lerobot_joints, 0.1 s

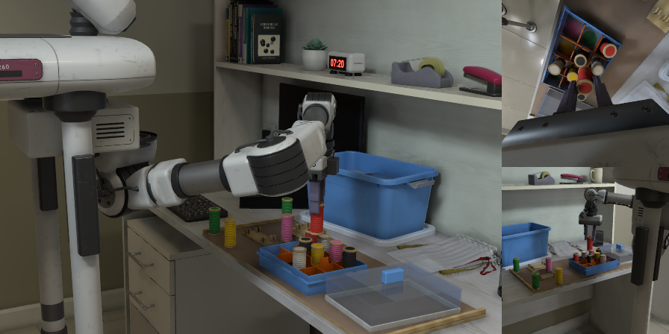R joints 65 103 -76 113 -73 97 -81, 672 -51 166, 1 0 -100, 76 65 1, 30. Torso joints 524. Base. Camera -170 -1272 579, 47 86 -22, 88 -48 1
{"j1.pos": 65.4, "j2.pos": 102.8, "j3.pos": -76.1, "j4.pos": 113.1, "j5.pos": -73.3, "j6.pos": 96.9, "j7.pos": -80.5, "grip.pos": 27, "t1.pos": 524.5, "forward.pos": 0.0, "left.pos": 0.0, "turn_left.pos": 0.0}

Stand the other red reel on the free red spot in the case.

{"j1.pos": 72.0, "j2.pos": 101.5, "j3.pos": -75.5, "j4.pos": 113.1, "j5.pos": -73.7, "j6.pos": 98.3, "j7.pos": -85.1, "grip.pos": 24, "t1.pos": 524.5, "forward.pos": 0.0, "left.pos": 0.0, "turn_left.pos": 0.0}
